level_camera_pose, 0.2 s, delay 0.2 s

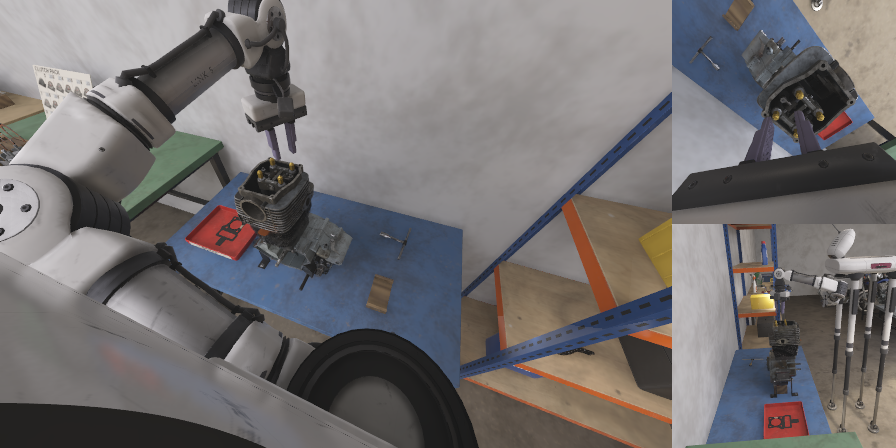R -118 283 459, -1 100 6, -79 2 -62, 30. Base. Head 21 50. Camera 790, 0 77 64, 100 0 0
R471571365499600506421502438030 B500500500 E500500

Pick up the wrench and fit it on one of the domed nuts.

R500575367493599513464510407030 E501500
